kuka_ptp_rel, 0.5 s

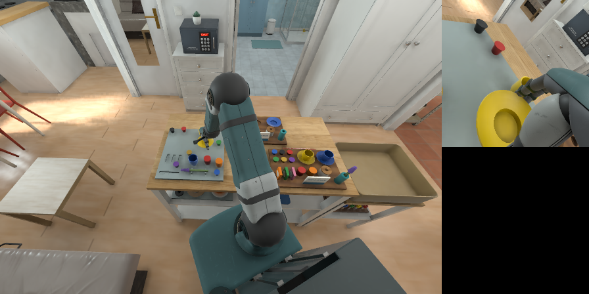R joints 4 44 112 -14 0, 616 -22 884, 1 0 -100, 100 -7 1, 94, tips 15 -6 124, 22 103 125, 4 102 125. Torso joints 700. Base. Head -24 53. Camera 8 143 1644, 55 -24 -80, -40 -91 0

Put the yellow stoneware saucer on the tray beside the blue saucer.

PTP_REL {A1 11.03, A2 1.05, A3 -6.76, A4 5.61, A5 -0.03}
GRIP(77.9)
